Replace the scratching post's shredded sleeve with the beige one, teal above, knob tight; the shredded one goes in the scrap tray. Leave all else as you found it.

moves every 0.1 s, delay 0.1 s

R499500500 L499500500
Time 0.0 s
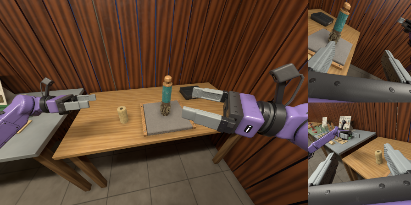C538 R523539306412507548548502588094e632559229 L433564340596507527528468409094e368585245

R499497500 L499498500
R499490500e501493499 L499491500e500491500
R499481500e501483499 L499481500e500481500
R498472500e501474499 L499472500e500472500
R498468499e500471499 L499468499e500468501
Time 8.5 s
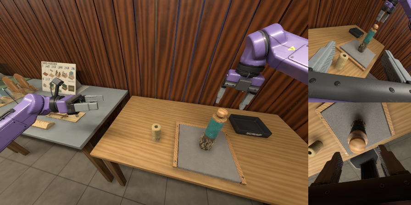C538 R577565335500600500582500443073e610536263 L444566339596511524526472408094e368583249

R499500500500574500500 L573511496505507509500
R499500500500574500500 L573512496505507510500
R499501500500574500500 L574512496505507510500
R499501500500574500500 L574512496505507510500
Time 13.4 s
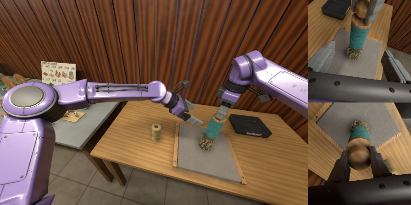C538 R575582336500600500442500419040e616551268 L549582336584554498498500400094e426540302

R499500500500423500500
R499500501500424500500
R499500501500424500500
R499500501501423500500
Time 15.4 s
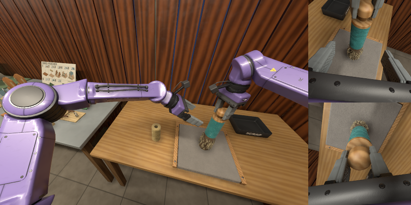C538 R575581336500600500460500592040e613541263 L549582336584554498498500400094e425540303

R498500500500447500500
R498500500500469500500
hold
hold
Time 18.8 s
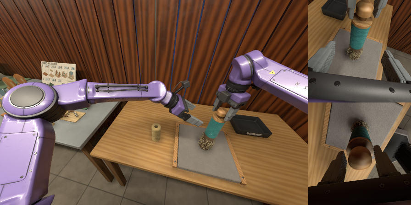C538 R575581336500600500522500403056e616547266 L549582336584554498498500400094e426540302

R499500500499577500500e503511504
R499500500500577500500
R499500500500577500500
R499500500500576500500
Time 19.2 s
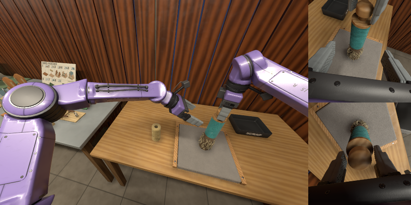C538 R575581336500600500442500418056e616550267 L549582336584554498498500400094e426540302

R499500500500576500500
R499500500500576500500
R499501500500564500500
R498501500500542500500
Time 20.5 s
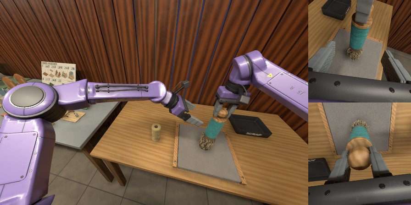C538 R575581336500600500401500512040e617554269 L549582336584554498498500400094e426540302

R499500500500431500500
R499500500500426500500
R499500500500424500500
R499500500500424500500
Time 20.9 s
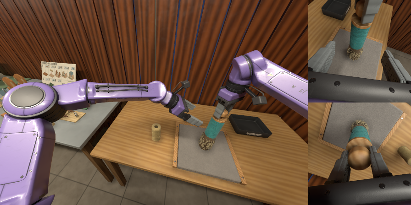C538 R575581336500600500414500449040e616552268 L549582336584554498498500400094e426540302

R499500500500424500500
R499500500500424499500
R499500500500423499500
R500500501500423499500
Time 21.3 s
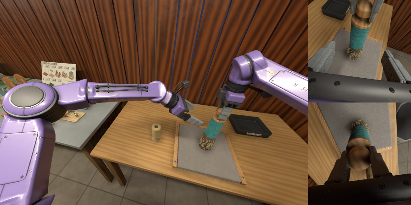C538 R575581336499600500479500402040e616549267 L549582336584554498498500400094e426540303

R500500501500423500500
R500500501500423500500
R500500501500423500500
R499500501501424500500e500496497
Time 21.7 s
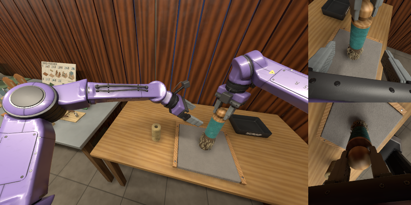C537 R575581336500600500559500419040e615546266 L549582336584554498498500400094e426540303

R499500501501424500500
R499500502501423500500
R499500502501423500500
R499500502500423500500
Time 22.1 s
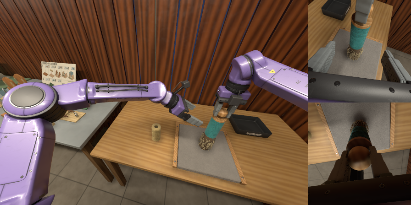C538 R575581336500600500599500489040e615544265 L549582336584554498498500400094e426540303

R499500502500423500500
R498500502500423500500 L499501501
R498500501500423500500
R498499501500423500500
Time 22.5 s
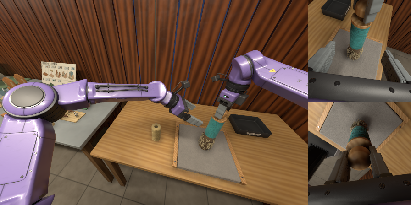C537 R575581336500600500575500566040e614542264 L549582336584554498498500400094e426540303

R498499501500424500500e501499498
R498498501500424500500 Le502503502
R498498501500423500500
R498498501500423500500
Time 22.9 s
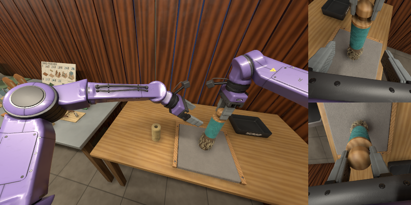C538 R575581336500600500501500600040e613541264 L549582336584554498498500400094e425540303

R498497501500423500500
R498497500500436500500
R498497500500458500500
R498497500500479500500
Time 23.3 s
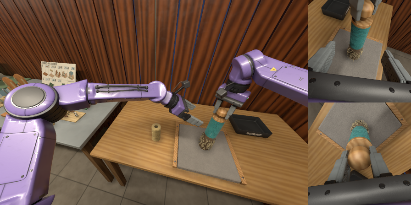C538 R575581336500600500428500570040e613540263 L549582336584554498498500400094e425541303

hold
hold
hold
hold
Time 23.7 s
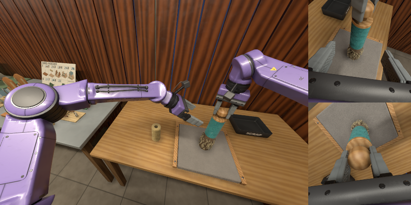C538 R575581336500600500417500555040e613540263 L549582336584554498498500400094e425541303

R498497500500500500516
hold
hold
hold
R500501500500504500500
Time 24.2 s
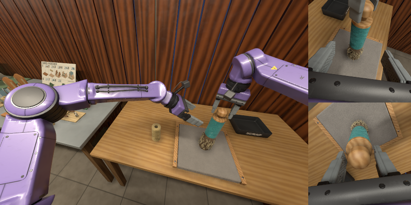C538 R575580336500600500417500555056e613539263 L549582336584554498498500400094e426541303

R499501500500523500500
R499500500500546500500
R499500500500564500500
R499501500500573500500
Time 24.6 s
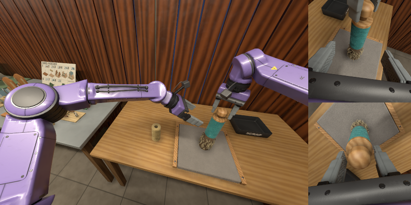C538 R575580336500600500428500570056e613540263 L549582336584554498498500400094e425541303

R499501500500575500500
R499501500500576500500
R499500500500576500500
R499500500500577500500e505508502
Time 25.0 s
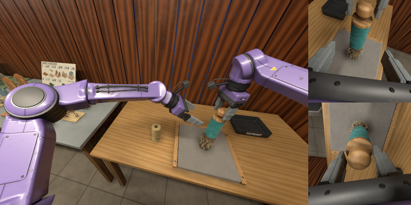C538 R575580336500600500500500600056e613541263 L549582336584554498498500400094e425541303

R499500500500577500500
R499501500500577500500
R499501500500577500500
R499501500500577500500
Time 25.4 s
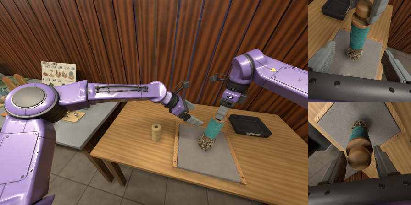C538 R575581336500600500574500567056e614543264 L549582336584554498498500400094e425541303

R499500500500576500500
R499500500500576500500
R499500500500576500500
R499501500500577500500
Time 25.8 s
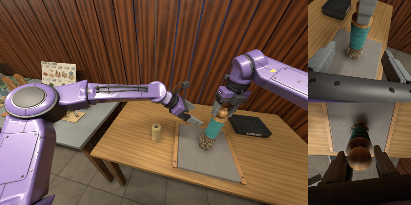C538 R575581336500600500600500490056e615544265 L549582336584554498498500400094e425541303

R498500500500577500500
R499500500500577500500e503510503
R498500500500576500500
R499501500499576500500
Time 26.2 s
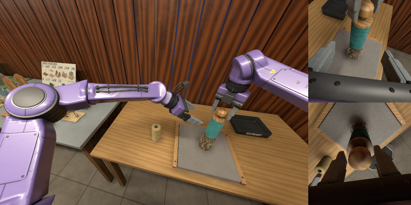C538 R575581336500600500560500420056e615546266 L549582336584554498498500400094e425541303

R499501500499577500500
R499501500500577500500
R499500500500577500500
R499500500500576500500
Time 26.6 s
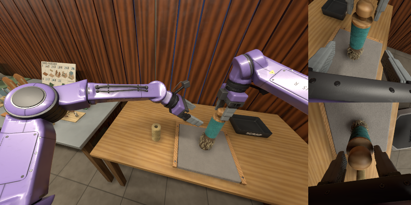C538 R575581336500600500480500402056e616549267 L549582336584554498498500400094e425541303

R499500500500576500500
R499501500500577500500
R499500500500577500500
R499501500500573500500
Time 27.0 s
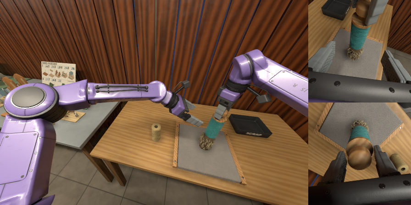C538 R575581336500600500414500448056e616551268 L549582336584554498498500400094e425541303

R499500500500553500500
R499500500500531500500
R499500500
R499500500500504500460
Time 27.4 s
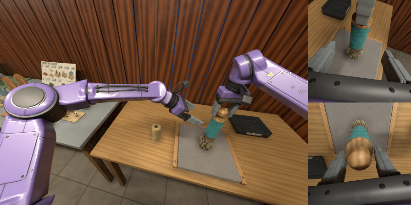C538 R575581336500600500401500511056e616553269 L549582336584554498498500400094e425541303

R499500500500501500460
R499500500500500500460
R499500500500499500490
R498500500500496500490
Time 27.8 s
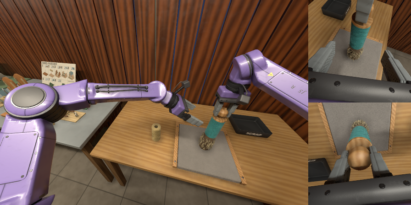C538 R575581336500600500401500515040e616553269 L549582336584554498498500400094e425541303

R498500500500476500490
R499500500500454500500
R499500500500436500500
R499500500500428500500
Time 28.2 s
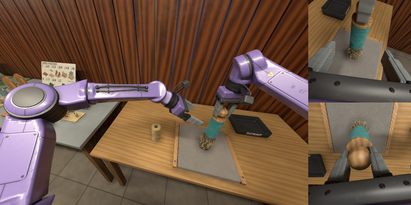C538 R575581336500600500400500495040e616552269 L549582336584554498498500400094e425541303

R499500500500425500500
R499500500500424500500
R499500500500423500500
R499500500500423499500
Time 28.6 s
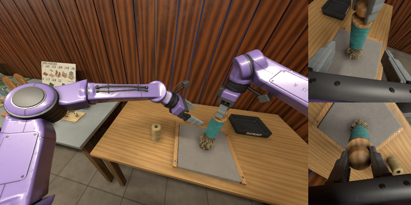C538 R575581336500600500434500425040e616550267 L549582336584554498498500400094e425541303

R499500500500423499500e500496497
R499500500500424499500
R499500501500424500500
R499500501500423500500
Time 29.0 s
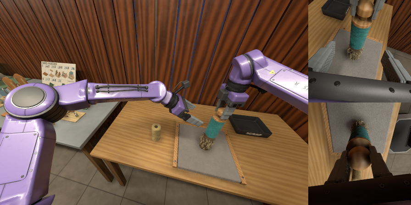C538 R575581336500600500511500401040e616548266 L549582336584554498498500400094e425541303

R499500501500423500500
R499500501500423500500
R499500501500423500500
R499500501500423500500
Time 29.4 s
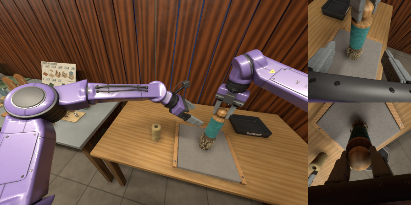C538 R575581336500600500581500441040e615545266 L549582336584554498498500400094e425541303

R499500501501423500500
R499500501501424500500
R499500501501424500500
R499500501500423500500
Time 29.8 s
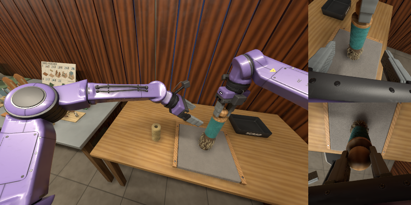C538 R575581336500600500598500520040e614543265 L549582336584554498498500400094e425541303

R498500501500423500500
R498500501500423500500
R498499501500423500500
R498499501500423500500
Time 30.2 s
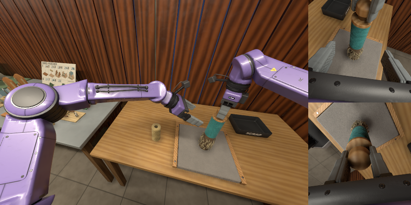C538 R575581336500600500551500586040e613541264 L549582336584554498498500400094e425541303

R498498501500423500500
R498498501500423500500e501499499
R498497501500423500500
R498497501500427500500
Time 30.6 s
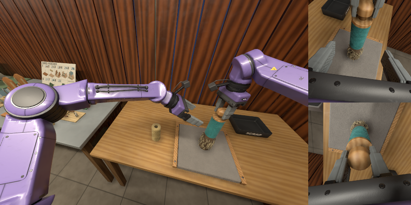C538 R575581336500600500470500595040e613540263 L549582336584554498498500400094e425541303

R498497500500447500500
R498497500500469500500
hold
hold
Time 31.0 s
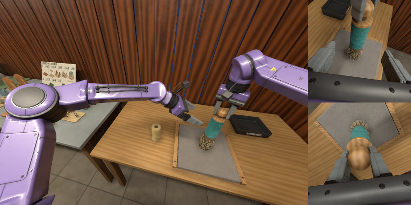C538 R575581336500600500419500558040e613540263 L549582336584554498498500400094e425541303

hold
hold
R498497500500500500516
hold
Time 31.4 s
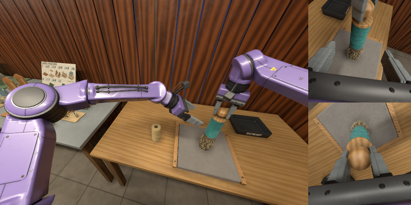C538 R575581336500600500417500555040e613540263 L549582336584554498498500400094e425541303

hold
hold
R500501500500513500500
R500501500500535500500
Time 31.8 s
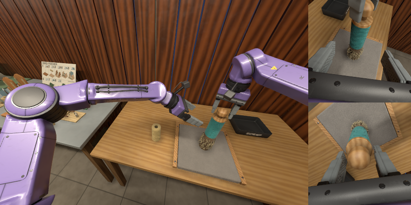C538 R575580336500600500417500555056e613540263 L549582336584554498498500400094e425541303

R499500500500556500500
R499501500500569500500
R499501500500574500500
R499501500500576500500
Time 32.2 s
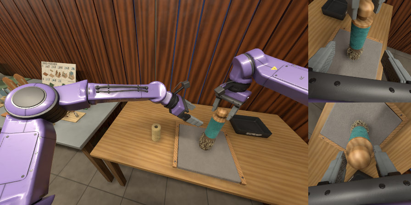C538 R575580336500600500451500587056e613540263 L549582336584554498498500400094e425541303

R499500500500576500500
R499500500500577500500
R499500500500577500500
R499500500500577500500e504508502
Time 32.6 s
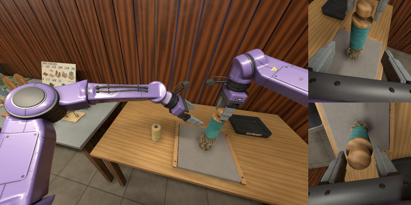C538 R575580336500600500531500595056e614541263 L549582336584554498498500400094e425541303

R499501500500577500500
R499501500500576500500
R499500500500576500500
R498500500500576500500
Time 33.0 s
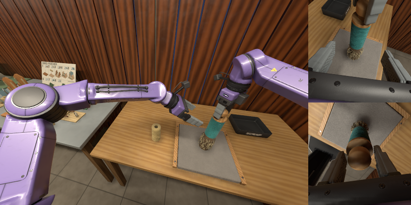C538 R575581336500600500591500541056e614543264 L549582336584554498498500400094e425541303

R498500500500577500500
R499501500499577500500
R499501500499577500500
R499501500499577500500
